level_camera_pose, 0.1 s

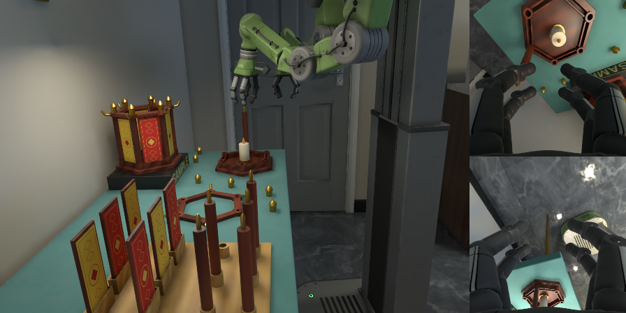R 229 264 1693, 0 100 0, 91 0 -41, 51, tips 18 -33 147, 18 33 147, -18 32 146, -18 -32 146. L 21 212 1315, -15 98 10, -57 0 -82, 31, tips 18 24 147, 18 -23 147, -18 -24 147, -18 24 147. Base. Camera 455, -2 31 95, 100 6 0
R557566673500600500591500459051t500500500i500500500m500500500r500500500 L505553579485598510443500418031t500500500i500500500m500500500r500500500 B500500500

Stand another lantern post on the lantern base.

Rt500499500 L501555563487599508445499417031t500499500r500499500
